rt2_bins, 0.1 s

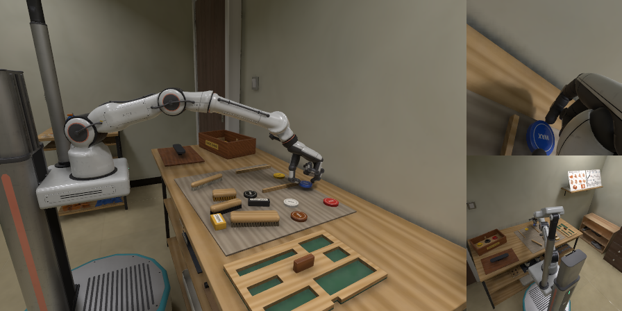R 874 -335 31, -5 -18 -98, 97 -25 0, 27, tips 24 33 155, 23 100 157, 9 62 92, -14 58 82, -30 58 74. Base. Camera 203 -1056 440, 40 87 -29, 91 -41 1

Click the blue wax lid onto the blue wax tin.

0 126 141 141 128 128 126 232 128 128 128 128 128 128 128 129 127 128 128 128 128 128 128 128 128 128
